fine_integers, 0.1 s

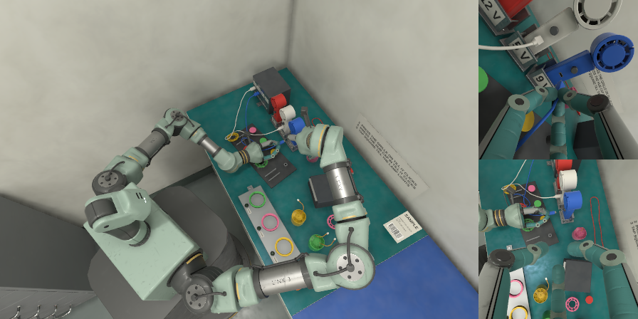R 576 -141 346, 35 41 -84, 52 -83 -19, 30, tips 0 -23 147, 20 11 146, -20 12 147. L 638 9 76, 92 -36 -18, 18 -5 98, 1, tips 0 7 147, 8 -5 147, -8 -5 147. Base. Camera 131 -343 1116, 29 37 -88, 67 -74 -8
57566,-14122,34606,-26561,-6830,-6514,2961,0,-2295,14702,1953,1131,14646,-1971,1167,14663,63834,946,7574,15019,10523,8481,116,0,735,14676,765,-472,14694,-809,-479,14718,0,0,0

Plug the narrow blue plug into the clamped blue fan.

57533,-14113,34643,-26564,-6834,-6521,2977,0,-2305,14701,1933,1169,14650,-1986,1165,14659,65390,310,6818,15014,10538,8473,10,0,-116,14278,-387,229,13993,484,222,13923,9,-2,-3
